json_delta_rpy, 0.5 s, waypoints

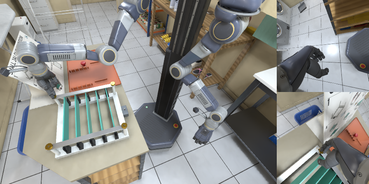R 596 -337 1002, 14 44 -89, -24 -85 -46, 27, tips 15 26 125, 23 67 125, 6 68 125, -10 40 66, -21 39 59. L 150 350 705, -42 0 -91, -91 0 42, 38, tips 15 -20 124, 21 -73 125, 4 -74 125, -12 -74 122, -28 -76 110. Base. Camera 678 265 1547, -51 -39 -77, -62 79 1

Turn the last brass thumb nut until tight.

{"right": {"position": {"x": 10.2, "y": -11.9, "z": -8.1}, "rotation": {"roll": 0.6, "pitch": 0.3, "yaw": -63.7}, "grip": 0.38, "thumb": {"thumb_x": 0.0, "thumb_y": -0.2, "thumb_z": 0.0}, "index": {"index_x": 2.0, "index_y": 12.8, "index_z": 1.9}, "middle": {"middle_x": 0.1, "middle_y": 6.5, "middle_z": 2.0}, "ring": {"ring_x": 0.0, "ring_y": -0.1, "ring_z": 0.0}, "little": {"little_x": -0.4, "little_y": 0.6, "little_z": -0.7}}, "left": {"position": {"x": 0.4, "y": -0.6, "z": 0.3}, "rotation": {"roll": 0.1, "pitch": 0.0, "yaw": 0.0}, "thumb": {"thumb_x": 0.1, "thumb_y": 0.3, "thumb_z": 0.0}, "index": {"index_x": -0.1, "index_y": -0.5, "index_z": 0.7}, "middle": {"middle_x": 0.0, "middle_y": 0.1, "middle_z": 0.0}, "ring": {"ring_x": 0.0, "ring_y": 0.2, "ring_z": 0.0}, "little": {"little_x": 0.1, "little_y": -0.4, "little_z": 0.1}}, "base": {"forward": 0.1, "left": 0.1, "turn_left": 0.0}}
